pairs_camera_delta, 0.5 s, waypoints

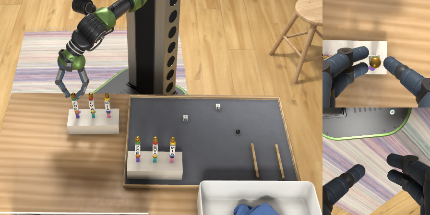R -320 -351 2322, -3 68 73, -62 56 -55, 27, tips 0 -23 145, 12 22 147, -12 22 147. L -298 -48 1569, -3 93 37, -100 -4 1, 18, tips 0 18 146, 12 -18 147, -12 -17 147. Base. Camera 2102, 2 -68 -73

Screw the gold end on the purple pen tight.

R: position x=+0 y=+0 z=+0 rotation rx=+0.1 ry=-0.2 rz=+0.1 grip=-1 thumb thumb_x=+0 thumb_y=-1 thumb_z=+0 index index_x=+0 index_y=+0 index_z=+0 middle middle_x=+0 middle_y=+0 middle_z=+0 | L: position x=-1 y=+0 z=+1 grip=-13 thumb thumb_x=+0 thumb_y=-6 thumb_z=+0 index index_x=+0 index_y=+9 index_z=+0 middle middle_x=+0 middle_y=+4 middle_z=+0 | base forward=+0 left=+0 turn_left=+0.0
